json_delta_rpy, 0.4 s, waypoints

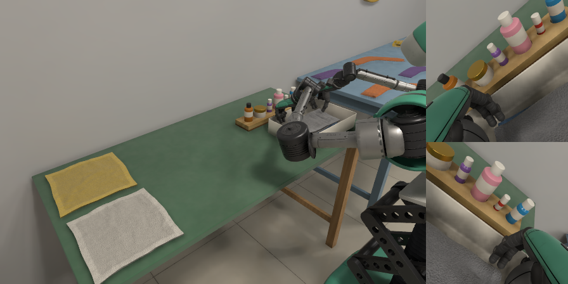R 586 -186 57, 1 0 -100, 100 -2 1, 31, tips 15 24 125, 24 69 126, 6 70 125, -10 40 66, -22 39 60. L 594 32 57, 0 0 -100, -100 2 0, 30, tips 15 -24 124, 23 -70 125, 6 -70 125, -10 -40 66, -21 -39 60. Base. Camera -151 985 694, 68 -51 -53, -61 -79 -4

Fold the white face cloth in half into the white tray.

{"right": {"position": {"x": -45.6, "y": 0.8, "z": 140.4}, "thumb": {"thumb_x": 0.1, "thumb_y": -0.2, "thumb_z": -0.3}, "index": {"index_x": -0.3, "index_y": 0.3, "index_z": -0.3}, "middle": {"middle_x": 0.1, "middle_y": -0.7, "middle_z": 0.4}, "ring": {"ring_x": -0.1, "ring_y": 0.0, "ring_z": -0.2}, "little": {"little_x": 0.5, "little_y": 0.2, "little_z": -0.6}}, "left": {"position": {"x": -44.9, "y": 0.4, "z": 139.6}, "thumb": {"thumb_x": -0.2, "thumb_y": 0.3, "thumb_z": 0.1}, "index": {"index_x": 0.0, "index_y": 0.1, "index_z": 0.0}, "middle": {"middle_x": 0.0, "middle_y": 0.1, "middle_z": 0.0}, "little": {"little_x": 0.4, "little_y": -0.1, "little_z": -0.7}}, "base": {"forward": 0.0, "left": 0.2, "turn_left": 0.0}}
